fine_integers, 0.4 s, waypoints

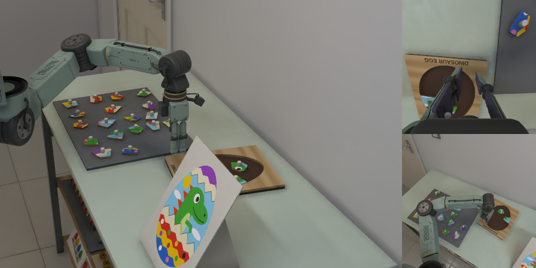R 682 -57 906, 1 0 -100, 4 100 0, 28. Base. Camera 126 -1505 1766, 35 81 -47, 92 -39 2
68202,-5720,90603,680,31297,-57,2844,0,0,0

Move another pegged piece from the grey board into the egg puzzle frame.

57961,6510,89167,-2949,31293,21,2845,3,1,0
